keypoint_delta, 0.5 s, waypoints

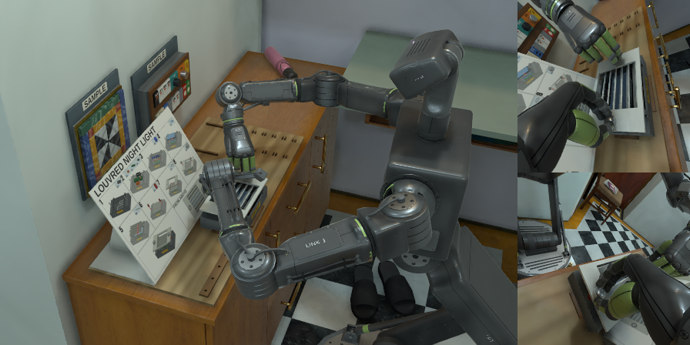R -22 1087 1433, 2 100 -4, 31 -4 -95, 14, tips 14 33 124, 24 62 125, 6 61 124, -9 40 61, -21 39 55. L -77 1081 1278, -1 100 4, 12 4 -99, 7, tips 18 -37 122, 23 -58 124, 6 -61 124, -10 -41 57, -22 -41 52. Base. Camera 1181, 1 61 80, 100 -2 0

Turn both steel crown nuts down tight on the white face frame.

R500500500504499486495500512t504525489i498487495m500491496r500501496l500502496 L496504502492500509517500491t500483494i499508497m500510495r500499499l500500500 B500500500
